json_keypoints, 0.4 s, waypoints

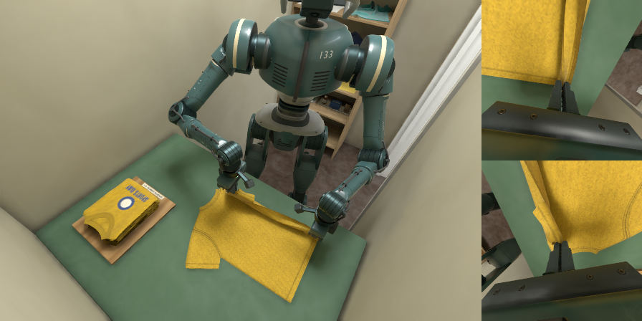R 371 -153 892, -10 3 -99, 94 -33 -11, 2. L 431 166 827, -8 2 -100, -94 33 8, 4. Base. Camera 896 -16 1633, -67 -14 -73, -24 97 3
{"right": {"points": [382.9, -156.3, 1011.4, 360.4, -148.9, 893.3, 381.3, -156.2, 890.9]}, "left": {"points": [440.9, 163.6, 946.9, 419.8, 169.8, 828.3, 442.5, 162.0, 826.3]}, "base": [0.0, 0.0, 0.000]}

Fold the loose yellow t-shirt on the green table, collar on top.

{"right": {"points": [423.2, -171.5, 987.7, 389.9, -159.4, 872.6, 408.4, -165.8, 868.3]}, "left": {"points": [457.7, 158.1, 940.8, 427.7, 167.6, 824.5, 448.4, 160.2, 820.6]}, "base": [0.1, 0.0, 0.000]}
